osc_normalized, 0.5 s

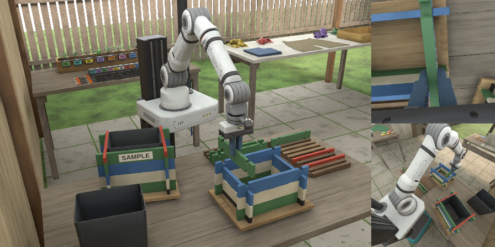R 649 -113 259, 0 0 -100, -18 -98 0, 11. Base. Camera 1488 -856 880, -77 49 -41, 55 83 -3

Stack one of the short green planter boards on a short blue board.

[-0.001, 0.001, -0.259, 0.000, 0.000, 0.000, 0.99, 0.000, 0.000, 0.000]
